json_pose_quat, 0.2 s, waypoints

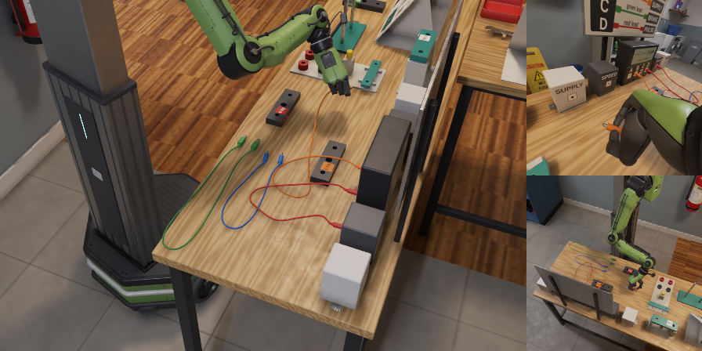R 366 -507 69, 33 -20 -92, -65 -76 -7, 1, tips 17 35 106, 19 57 107, 7 44 64, -10 42 56. Base. Camera -781 -1172 1042, 54 46 -71, 64 -76 0
{"arm": {"position": [0.366, -0.507, 0.069], "rotation": [0.035, 0.918, -0.345, 0.192], "gripper": 0.001, "thumb": [0.017, 0.035, 0.106], "index": [0.019, 0.057, 0.107], "middle": [0.007, 0.044, 0.064], "ring": [-0.010, 0.042, 0.056]}, "base": [0.000, 0.000, 0.000]}

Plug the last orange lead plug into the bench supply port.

{"arm": {"position": [0.369, -0.507, 0.068], "rotation": [0.037, 0.919, -0.344, 0.190], "gripper": 0.000, "thumb": [0.018, 0.038, 0.105], "index": [0.019, 0.054, 0.106]}, "base": [0.032, 0.000, -0.027]}
